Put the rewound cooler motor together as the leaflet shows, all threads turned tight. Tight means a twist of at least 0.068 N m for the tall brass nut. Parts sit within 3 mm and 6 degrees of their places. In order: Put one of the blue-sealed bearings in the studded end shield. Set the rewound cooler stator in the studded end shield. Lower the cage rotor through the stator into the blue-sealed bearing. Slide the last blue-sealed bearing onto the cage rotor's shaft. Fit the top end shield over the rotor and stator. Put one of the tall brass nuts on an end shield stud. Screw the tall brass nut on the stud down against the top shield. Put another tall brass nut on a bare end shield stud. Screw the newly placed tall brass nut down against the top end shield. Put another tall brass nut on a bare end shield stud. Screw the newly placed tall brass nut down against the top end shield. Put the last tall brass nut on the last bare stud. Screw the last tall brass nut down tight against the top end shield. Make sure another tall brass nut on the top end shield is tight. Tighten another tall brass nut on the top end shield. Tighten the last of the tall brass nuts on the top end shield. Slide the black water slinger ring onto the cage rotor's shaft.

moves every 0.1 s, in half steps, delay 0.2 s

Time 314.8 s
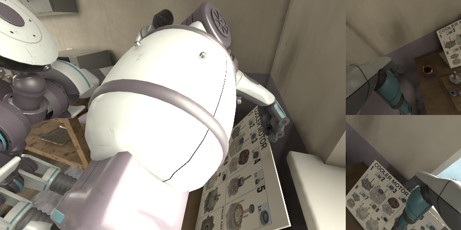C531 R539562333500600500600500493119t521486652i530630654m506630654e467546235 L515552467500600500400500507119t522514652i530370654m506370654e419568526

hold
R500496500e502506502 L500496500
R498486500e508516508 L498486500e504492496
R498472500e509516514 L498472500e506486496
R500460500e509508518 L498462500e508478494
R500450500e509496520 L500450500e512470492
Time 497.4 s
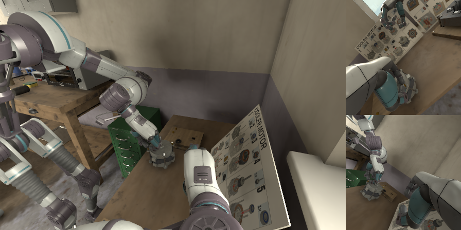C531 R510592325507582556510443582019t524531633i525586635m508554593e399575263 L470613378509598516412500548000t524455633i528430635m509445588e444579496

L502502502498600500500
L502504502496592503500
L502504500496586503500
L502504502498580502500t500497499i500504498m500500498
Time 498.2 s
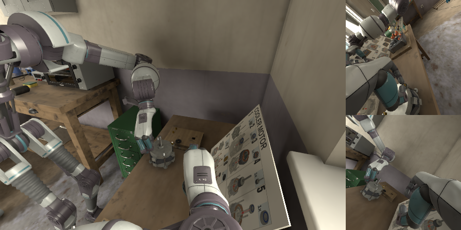C531 R510592325507582556510443582019t524531633i525586635m508554593e399575262 L470613376519598500504499600000t524454632i527429635m509445585e446556514

L502504500501582504500t500496498m500499498
L502504502501560504500t500499499i501503499m500499500
Lt500501500i500499500m500500501
L503504504502496500500m500501502
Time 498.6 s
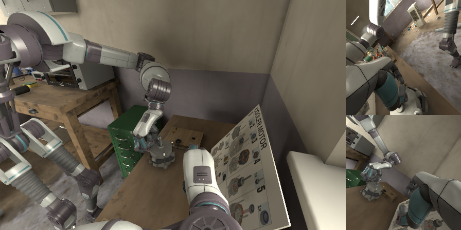C531 R510592325507582556510443582019t524531633i525586635m508554593e399575262 L470613375514598489562500578000t524454633i527429635m509445582e452554507

L503504504502472500500t500502500
L501502504500450500500t500502500i500499500e479490535
L501502504500430500500t500503500i500498500
L501500504500422500500i500497500e462512542
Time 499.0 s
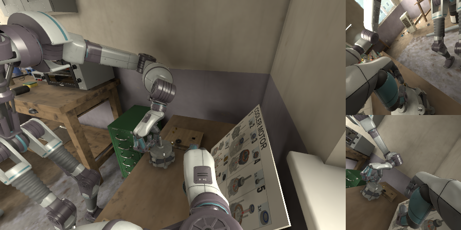C531 R510592325507582556510443582019t524531633i525586635m508554593e399575262 L470613375513599489565500576000t524454632i527427635m509446583e453555506

L501500504498420498500e458532532
L500498502498420498500
L498498502498420498500t500501501m500500504
L498498500498418498500i500501500m500500507
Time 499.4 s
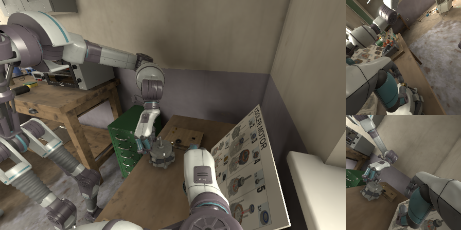C531 R510592325507582556510443582019t524531633i525586635m508554593e399575262 L471613376516599496527499596001t524457632i527425635m509446583e446556513

L498500500500412498500m500500507
L500498500500408498500t500501500
L498498500500400498500m499500503
L498498500501390496500e506590404
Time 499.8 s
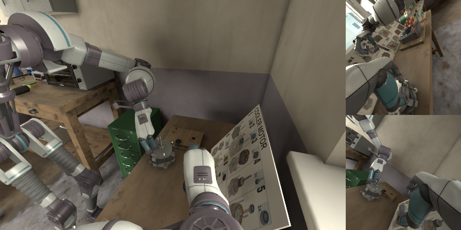C531 R510592325507582556510443582019t524531633i525586635m508554593e399575262 L470614377515599507463499593002t524458633i527425635m509446590e442565512

L498498500501410496500m500500501
L498496498501452496500
hold
hold
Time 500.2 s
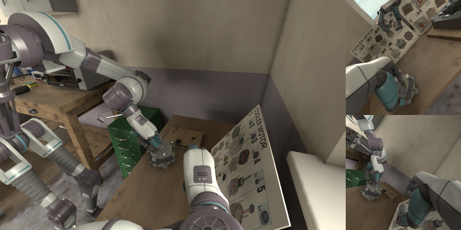C531 R510592325507582556510443582019t524531633i525586635m508554593e399575262 L470614378508599514416500554003t524459633i527425635m508446593e442581497

L500500502
hold
Lt500498500i500502500
L500500500502498502500t500495500i500505500
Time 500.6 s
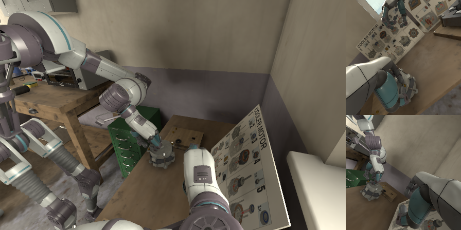C531 R510592325507582556510443582019t524531633i525586635m508554593e399575262 L469613378508599515410500543003t524459633i527425635m509446593e442583495

hold
Lt500496500i500505500
L500500502500502500500t500501500i500501500
Lt500499498i500502498m500500499
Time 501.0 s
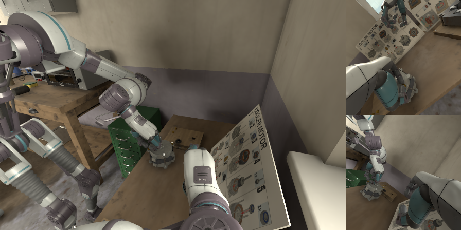C531 R510592325507582556510443582019t524531633i525586635m508554593e399575262 L469613378507598516409499543000t524456633i527428635m509446593e442583494

L500500500500502500500t501498498i501503498m500500497
L500500500500514500500i501504498m500500496
L500500500500536500500t500498500m500500496
L500500500500572500500t500497499m500500496e497438573
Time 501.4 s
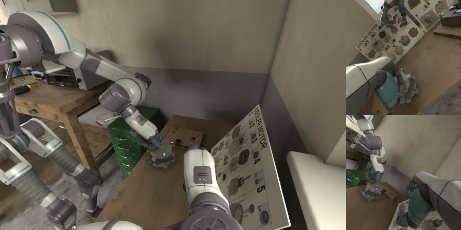C531 R510592325507582556510443582019t524531633i525586635m508554593e399575262 L470613378507598516410499543000t524454632i527430635m509446591e442583494

L500502500500598500500t500496499i500504499m500500496
L500502502498602500500i501505498m500500497
L500502502496592503500t501495498m500500497
L502502502499586504500i501507497m500499497
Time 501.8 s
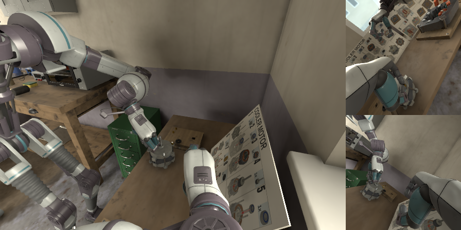C531 R510592325507582556510443582019t524531633i525586635m508554593e399575262 L470613377514598513437499578000t524454632i527430635m509446586e442572506

L502502500498584502500m500499497
L502502500498580502500t501494497i501508496m500499497
L502504502498578502500
L502504502500580502500m500500498
